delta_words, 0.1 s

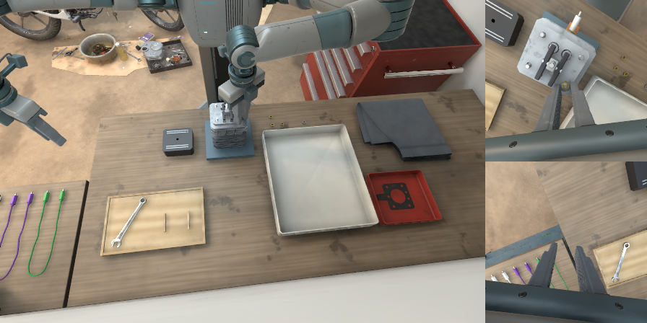R -513 586 355, 0 100 0, 91 0 -41, 33. L 8 629 463, 0 100 0, 72 0 69, 18. Base. Camera 813, 2 90 44, 100 -2 0

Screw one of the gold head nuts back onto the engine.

R right 0 L right 2 up 1 away 4 ccw 34 open 9 B500500500
